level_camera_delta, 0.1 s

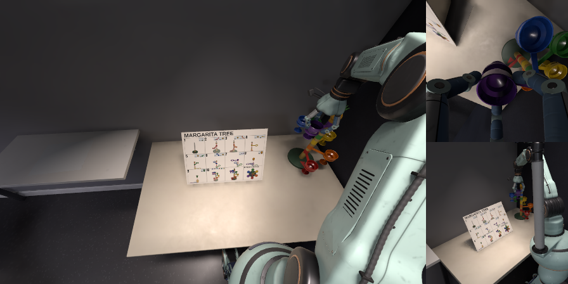R 446 469 461, 0 100 0, 100 0 8, 53, tips 0 -34 147, 30 17 146, -30 17 147. Base. Camera 802, 0 79 62, 100 0 0

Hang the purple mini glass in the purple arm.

R500513499500500500486t500504499i493496498m507497498 B500500500
